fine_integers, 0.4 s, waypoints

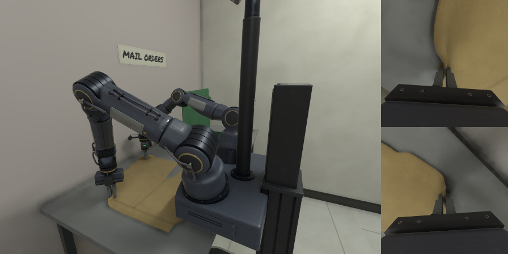R 643 -168 21, 0 0 -100, 71 -70 0, 6. L 500 198 18, 1 0 -100, -72 -70 0, 7. Base. Camera -154 620 520, 48 -84 -27, -87 -49 -2
64272,-16824,2123,28991,12079,72,591,49960,19842,1807,28924,-12252,96,700,0,0,0

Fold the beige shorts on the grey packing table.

62084,-16911,6503,28950,12205,-85,98,49196,19734,4139,28506,-13172,73,778,4,11,0
